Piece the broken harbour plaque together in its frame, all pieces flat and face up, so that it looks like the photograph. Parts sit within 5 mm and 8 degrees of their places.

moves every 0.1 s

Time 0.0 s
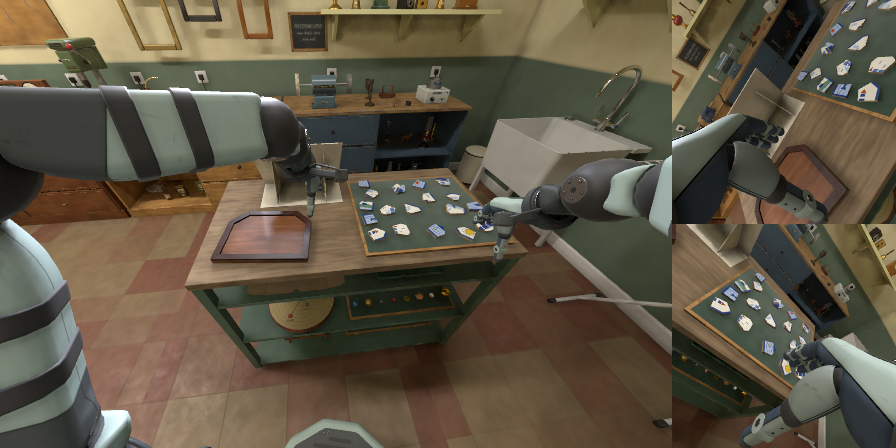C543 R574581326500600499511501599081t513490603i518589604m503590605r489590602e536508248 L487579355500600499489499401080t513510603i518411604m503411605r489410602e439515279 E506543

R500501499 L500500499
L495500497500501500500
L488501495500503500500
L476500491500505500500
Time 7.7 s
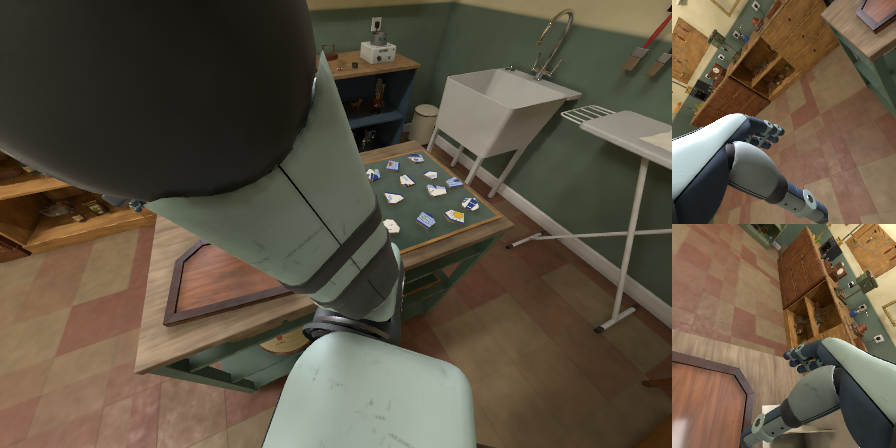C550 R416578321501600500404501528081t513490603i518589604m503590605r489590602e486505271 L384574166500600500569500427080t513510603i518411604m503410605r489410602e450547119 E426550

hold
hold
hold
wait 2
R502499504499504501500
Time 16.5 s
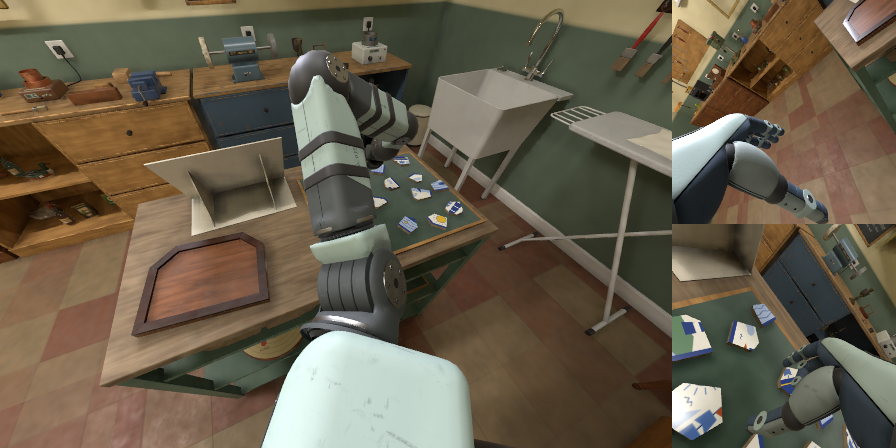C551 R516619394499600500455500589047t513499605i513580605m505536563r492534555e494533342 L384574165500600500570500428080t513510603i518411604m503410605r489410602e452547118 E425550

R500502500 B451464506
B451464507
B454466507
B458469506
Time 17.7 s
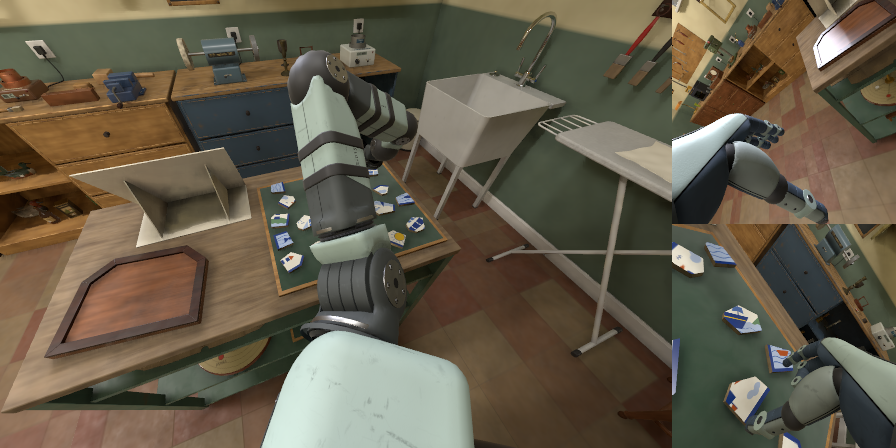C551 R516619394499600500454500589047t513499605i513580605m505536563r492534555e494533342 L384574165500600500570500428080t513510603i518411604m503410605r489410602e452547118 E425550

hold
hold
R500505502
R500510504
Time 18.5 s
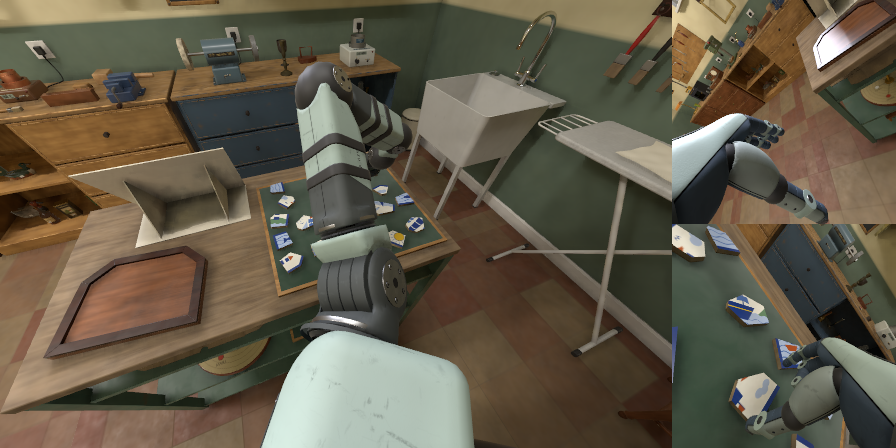C551 R515628396499600499454500589047t513499605i513580605m505536563r492534555e495537345 L384574165500600500570500428080t513510603i518411604m503410605r489410602e451547118 E425550

R501508499501500500500
hold
hold
R500500500
R500501500
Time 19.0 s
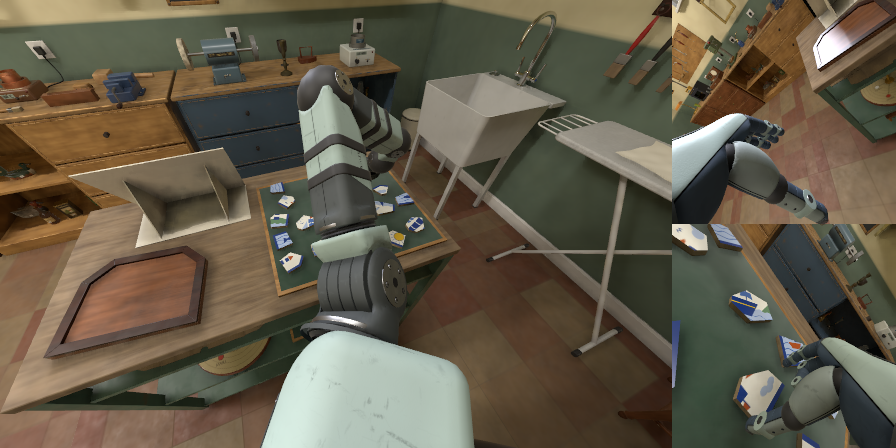C551 R515630396500600500454500589047t513499605i513580605m505536563r492534555e496538346 L384574165500600500570500428080t513510603i518411604m503410605r489410602e451547118 E425550

R500504499500500499500
R501508499
R501509499
R501510500
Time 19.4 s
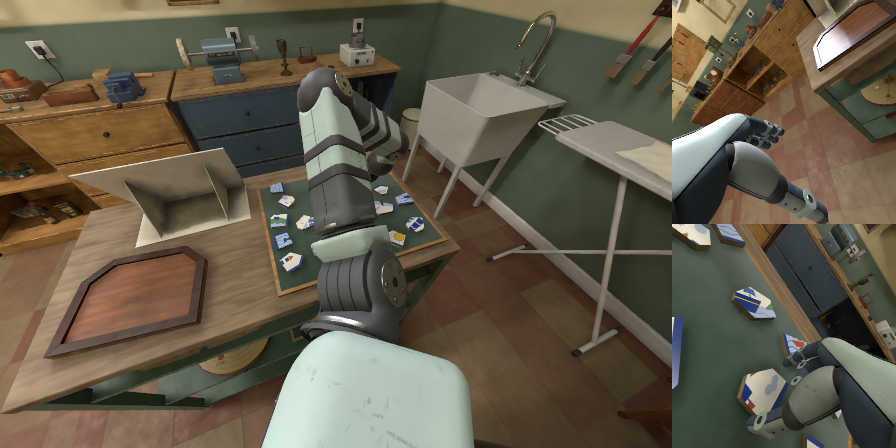C551 R515632396500600500454500589047t513499605i513580605m505536563r492534555e496539347 L384574165500600500570500428080t513510603i518411604m503410605r489410602e451547118 E425550

R501510500
R500510499
R500508499
R501506500
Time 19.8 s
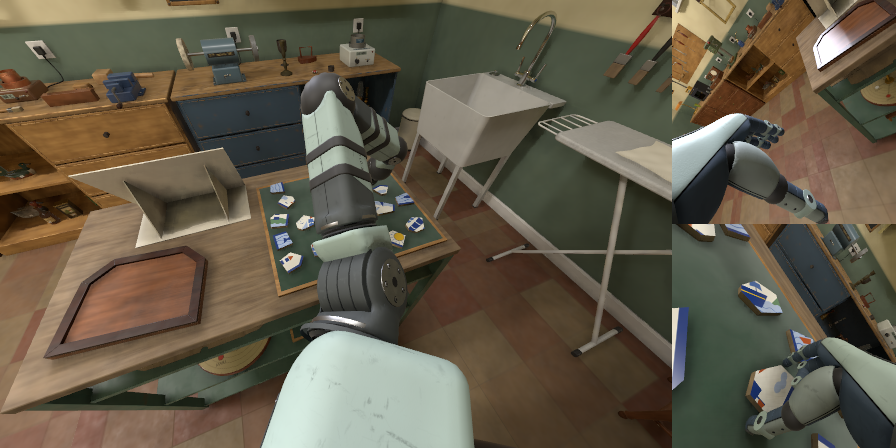C551 R515636396500600500454500589047t513499605i513580605m505536563r492534555e497541348 L384574165500600500570500428080t513510603i518411604m503410605r489410602e451547118 E425550

hold
hold
hold
R501500499t500502500i500498500
R501498499t500504501i500495501m500500499
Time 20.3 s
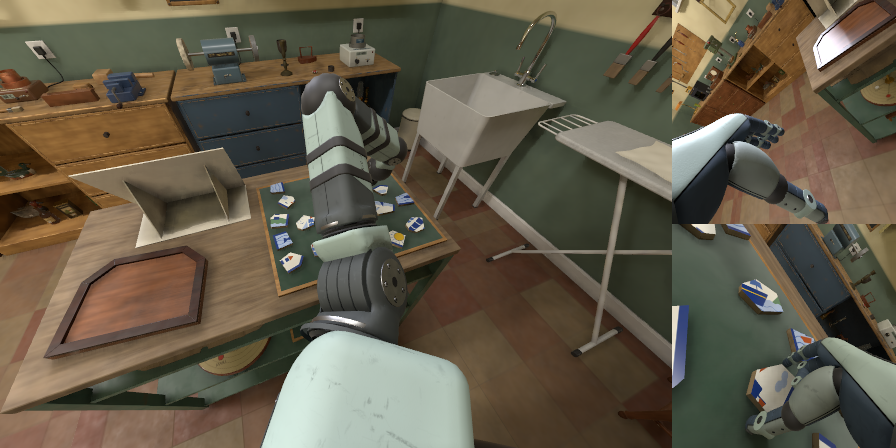C551 R516636396501600500454500589045t513500605i513579605m505536563r492534555e497541348 L384574165500600500570500428080t513510603i518411604m503410605r489410602e451547118 E425550

Rt500508501i500490501m500500498r500500498
Rt500511500i501487500m500500497
Rt500497499i500502499m500500501r500500501
Ri500503499
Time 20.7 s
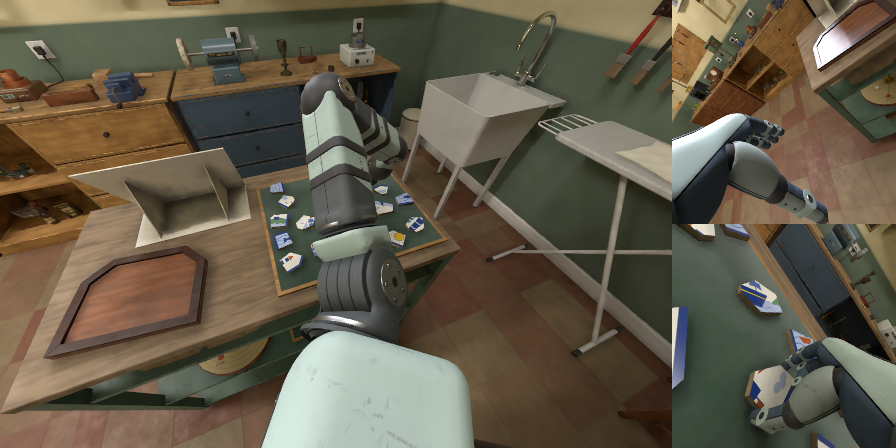C551 R516636396500600500454500589038t513504605i513573606m505536561r492534555e497541348 L384574165500600500570500428080t513510603i518411604m503410605r489410602e451547118 E425550

Rt500499500i500498500m500500501r500500501
Rt500509500i500489500m500500498r500500498
Rt500513500i500487499
Rt499498500i499500500m500500501r500500501
Rt500502500i500497500m500500501r500500501
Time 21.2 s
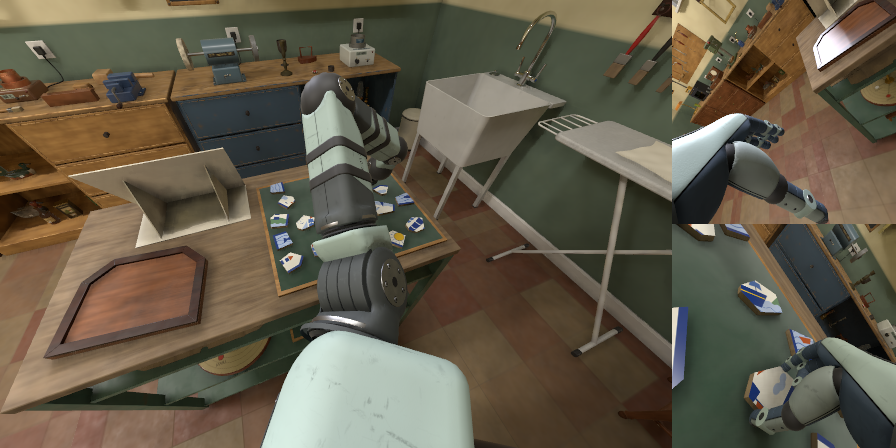C551 R516636396500600500454500589036t513504605i513569605m505536561r492534554e497541348 L384574165500600500570500428080t513510603i518411604m503410605r489410602e451547118 E425550

Rt500507500i501492500m500500499r500500499
Rt500511500i501489499m500500497
Rr500500497
Rt500512499i501488498m500500497
Rr500500498
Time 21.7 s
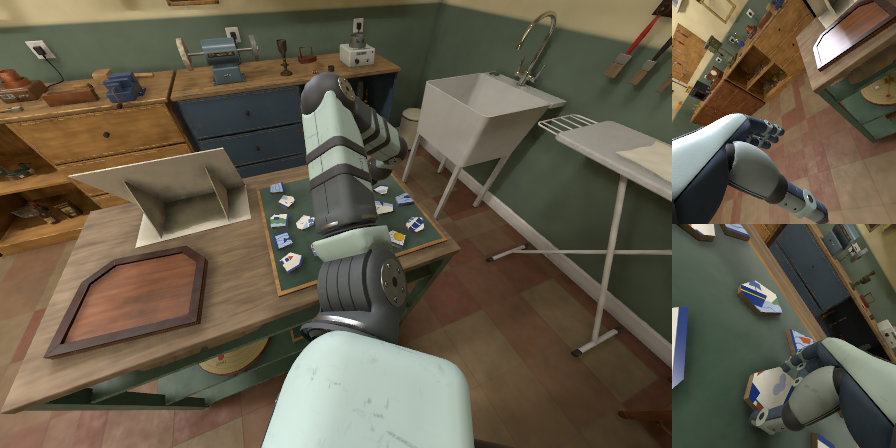C551 R516636396500600500454500589035t513505605i513568605m505536559r492534552e497541348 L384574165500600500570500428080t513510603i518411604m503410605r489410602e451547118 E425550

Ri501489499m500500497r500500498
Rr500500498
R501499499
R501491500m501500498r500501498
